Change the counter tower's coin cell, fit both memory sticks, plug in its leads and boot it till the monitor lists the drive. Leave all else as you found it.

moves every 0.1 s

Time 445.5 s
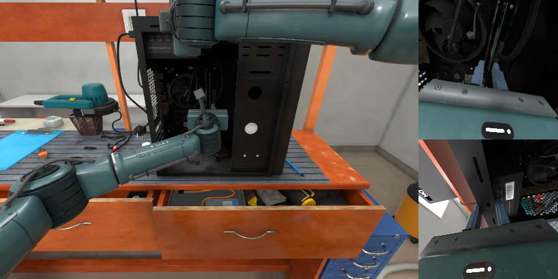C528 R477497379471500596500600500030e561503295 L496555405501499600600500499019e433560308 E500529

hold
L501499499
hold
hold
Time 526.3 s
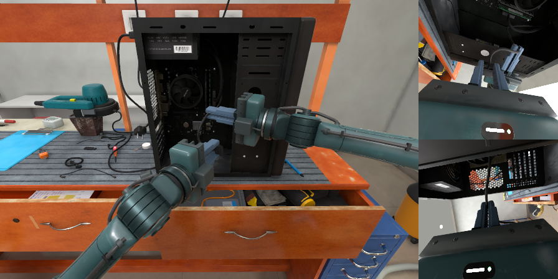C528 R495544365411499546503600507004e602543292 L500560348551502586495400505021e420608277 E500529

R500500500500500500524
hold
hold
hold
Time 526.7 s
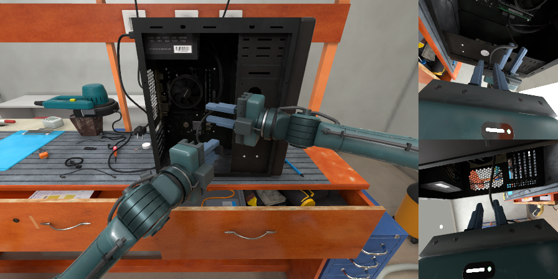C528 R495544365411499546503600507028e602543292 L500560348551502586495400505021e420608277 E500529

hold
hold
hold
hold
R507500497500500500532
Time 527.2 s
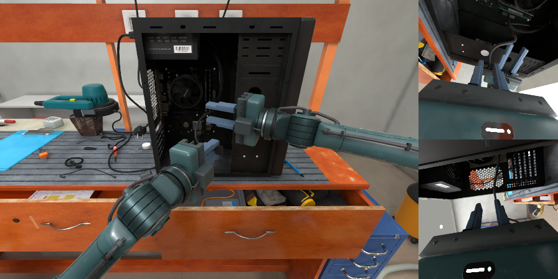C528 R495544365411499546503600507028e602543292 L500560348551502586495400505021e420608276 E500529

R515501493
R523503489499501500500
R529506489499502501500 L500500500500499500500
R532513493499504501500 L501501505500495500500
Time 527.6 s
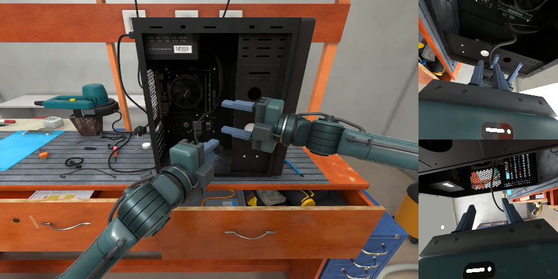C528 R506546361412499548502600506060e610544285 L500560349549502587495400505021e421608277 E500529

R533521498499507501500 L503503511501491501500
R534526501498508501500 L504506518501484502500
R535529502498509502500 L504507524501478502500
R535529502498510502500 L505507525502475502500
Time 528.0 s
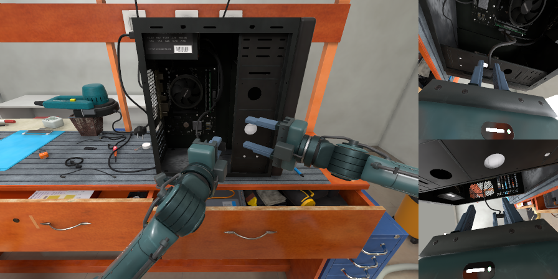C528 R521558361419498559501600503060e617554276 L502563357525501597497400502021e435610277 E500529

R533528502497509501500 L505507524502476502500
R525520501498507501500 L504505518502481502500
R515513501499504501500 L502503511501487502500
R507507501500502500500 L500502505501493501500
